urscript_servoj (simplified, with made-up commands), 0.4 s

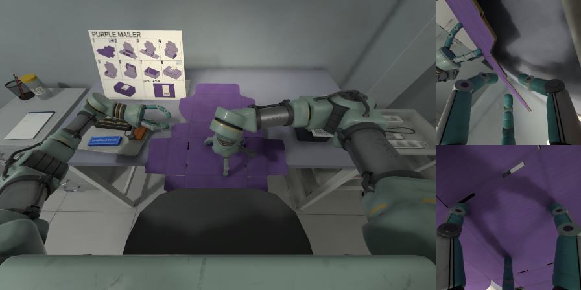R joints 80 19 -95 117 -154 110 123, 444 -26 776, 28 0 -96, -50 85 -15, 142, tips 0 -82 147, 71 41 146, -71 40 147. L joints 53 42 -48 61 -82 94 48, 574 215 809, 5 -91 -40, 27 40 -87, 41, tips 0 28 146, 25 -15 146, -25 -15 146. Torso joints 260. Base. Head 0 53. Camera 99 2 1287, 60 0 -80, 0 -100 0
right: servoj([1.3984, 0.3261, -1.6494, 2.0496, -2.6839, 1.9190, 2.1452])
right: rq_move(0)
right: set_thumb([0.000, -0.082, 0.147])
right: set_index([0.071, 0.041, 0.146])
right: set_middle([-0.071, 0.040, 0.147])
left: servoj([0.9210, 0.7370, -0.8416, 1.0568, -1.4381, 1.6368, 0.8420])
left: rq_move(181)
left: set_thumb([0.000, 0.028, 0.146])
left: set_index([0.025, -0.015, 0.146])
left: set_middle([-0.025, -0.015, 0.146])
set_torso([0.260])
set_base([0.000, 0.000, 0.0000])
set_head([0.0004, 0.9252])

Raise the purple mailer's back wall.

right: servoj([1.3944, 0.3271, -1.6590, 2.0533, -2.7023, 1.9161, 2.1537])
right: set_index([0.069, 0.040, 0.147])
right: set_middle([-0.070, 0.040, 0.147])
left: servoj([0.9862, 0.6234, -0.9198, 1.0583, -1.4952, 1.6466, 0.8680])
left: rq_move(205)
left: set_thumb([0.000, 0.022, 0.146])
left: set_index([0.019, -0.011, 0.146])
left: set_middle([-0.018, -0.011, 0.146])
